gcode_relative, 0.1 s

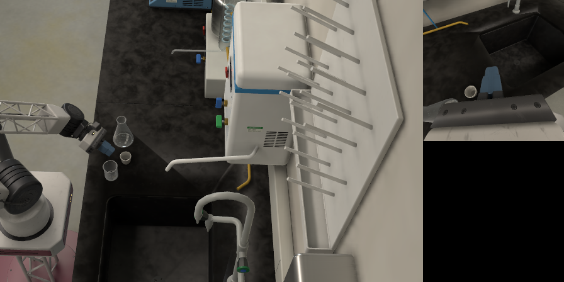R 359 119 194, 81 -38 -45, -37 -92 13, 0. Camera 620 -1135 2052, 5 58 -82, 100 0 6

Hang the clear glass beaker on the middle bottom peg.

G91 G1 X-1.8 Y1.3 Z-2.9 A0.3 B0.0 C0.0 S1.1
